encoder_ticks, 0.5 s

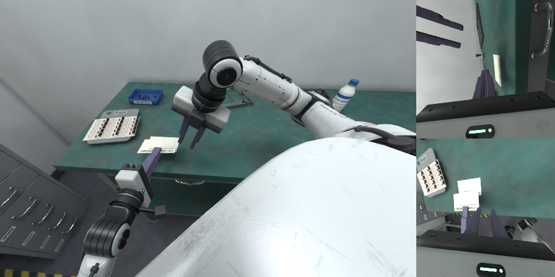R joints 52 55 -37 133 74 -101 -59, 408 -207 120, 32 18 -93, -79 -49 -37, 28. L joints 10 9 -45 110 10 -31 96, 481 -127 63, 67 -72 -18, -15 11 -98, 0. Torso joints 397. Camera 130 -52 466, 52 -45 -73, -65 -76 0
2634,2678,1629,3565,2892,901,1376,28,2166,2150,1534,3305,2166,1693,3141,0,397

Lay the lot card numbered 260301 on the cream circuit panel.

2504,2786,1708,3549,2891,1059,1394,28,2353,2124,1593,3154,2270,1595,3146,0,398
